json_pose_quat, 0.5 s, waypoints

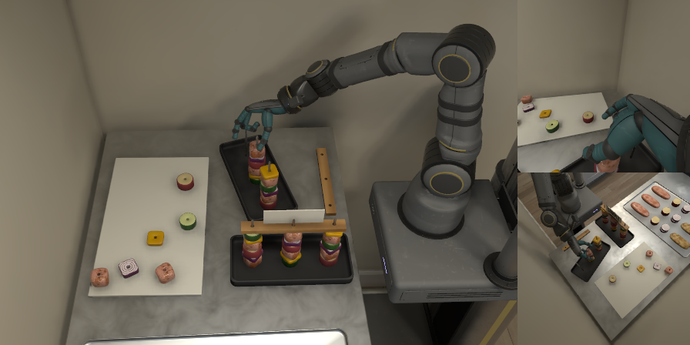R 470 -127 150, 38 55 -74, 82 -58 -1, 36, tips 12 6 105, 12 72 106, 5 37 60. Base. Camera 486 774 1055, -3 -66 -75, -100 3 1
{"arm": {"position": [0.470, -0.127, 0.150], "rotation": [0.168, -0.830, -0.428, -0.315], "gripper": 0.036, "thumb": [0.012, 0.006, 0.105], "index": [0.012, 0.072, 0.106], "middle": [0.005, 0.037, 0.060]}, "base": [0.000, 0.000, 0.000]}

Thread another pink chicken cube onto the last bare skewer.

{"arm": {"position": [0.617, -0.045, 0.112], "rotation": [0.084, -0.919, -0.288, -0.255], "thumb": [0.012, 0.005, 0.105], "middle": [0.005, 0.037, 0.062]}}
